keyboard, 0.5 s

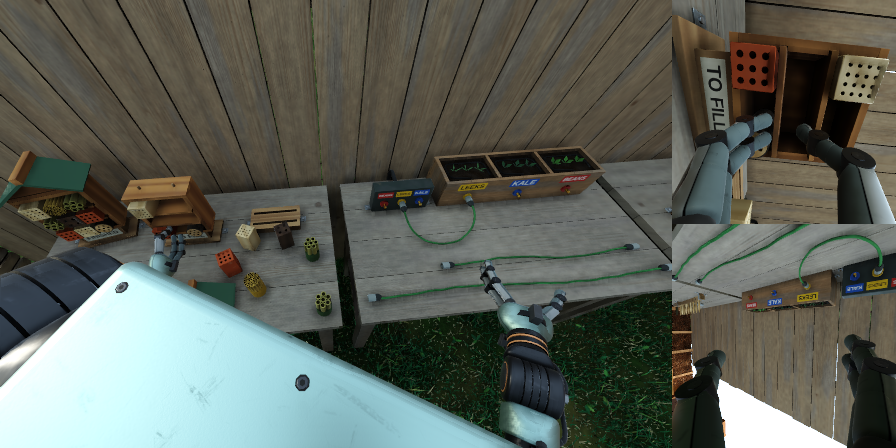R 414 544 215, 45 27 85, -89 7 45, 126, tips 0 -75 146, 12 74 147, -12 74 147. L -523 699 433, -11 3 99, -5 -100 2, 26, tips 0 22 145, 12 -21 146, -12 -22 146. Base. Camera 841, 0 83 56, 100 0 0

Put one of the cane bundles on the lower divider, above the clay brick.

L> d60 r38 s5 i9 q13 l17 z39 thumb 0 13 0 index 0 -13 0 middle 0 -13 0
